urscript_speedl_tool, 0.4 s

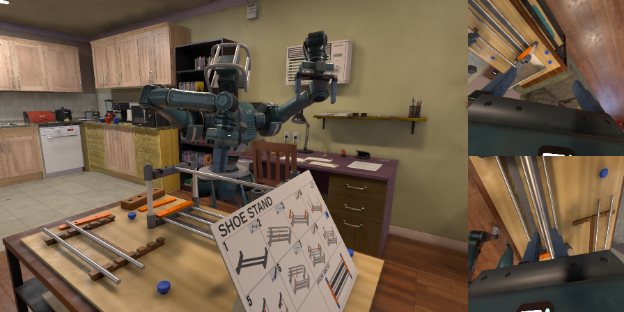R -47 208 817, -12 98 -17, -58 -21 -79, 23. L 278 -9 926, -5 94 -34, 100 7 4, 110. Base. Camera 436, 0 20 98, 100 0 0

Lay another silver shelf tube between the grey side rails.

speedl(in_tool([-0.110, 0.141, 0.038, 0.00, 0.13, 0.00]), a=5) # right
rq_move(202) # right
speedl(in_tool([0.000, 0.000, 0.000, 0.00, 0.00, 0.00]), a=5) # left
rq_move(0) # left
set_base([0.000, 0.000, 0.000])
